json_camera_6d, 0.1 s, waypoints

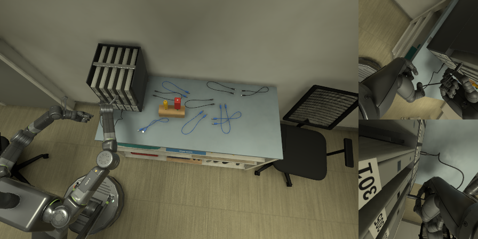R -547 -101 1332, -78 -41 48, 28 45 85, 0, tips 17 37 105, 19 52 107, 7 45 62, -10 43 56, -22 41 51. L -600 -18 1339, 96 23 15, 14 4 -99, 12, tips 17 -28 107, 18 -66 108, 6 -44 75, -10 -40 66, -22 -39 60. Base. Camera 1354, 1 -36 -93
{"right": {"position": [-0.547, -0.101, 1.332], "rotation": [0.560, -0.795, 0.231, 0.284, 0.446, 0.849], "gripper": 0.000, "thumb": [0.017, 0.037, 0.105], "index": [0.019, 0.052, 0.107], "middle": [0.007, 0.045, 0.062], "ring": [-0.010, 0.043, 0.056], "little": [-0.022, 0.041, 0.051]}, "left": {"position": [-0.600, -0.018, 1.339], "rotation": [0.236, -0.972, -0.010, 0.140, 0.044, -0.989], "gripper": 0.012, "thumb": [0.017, -0.028, 0.107], "index": [0.018, -0.066, 0.108], "middle": [0.006, -0.044, 0.075], "ring": [-0.010, -0.040, 0.066], "little": [-0.022, -0.039, 0.060]}, "base": [0.000, 0.000, 0.000]}

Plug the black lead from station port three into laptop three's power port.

{"right": {"position": [-0.545, -0.106, 1.332], "rotation": [0.554, -0.801, 0.225, 0.288, 0.438, 0.851], "gripper": 0.001, "thumb": [0.019, 0.046, 0.100], "index": [0.021, 0.042, 0.101], "middle": [0.007, 0.044, 0.063], "ring": [-0.010, 0.042, 0.056], "little": [-0.021, 0.041, 0.051]}, "left": {"position": [-0.600, -0.018, 1.339], "rotation": [0.233, -0.972, -0.008, 0.138, 0.042, -0.989], "gripper": 0.012, "thumb": [0.017, -0.027, 0.106], "index": [0.019, -0.065, 0.108], "middle": [0.006, -0.044, 0.076], "ring": [-0.010, -0.040, 0.066], "little": [-0.021, -0.039, 0.059]}, "base": [0.000, 0.000, 0.000]}
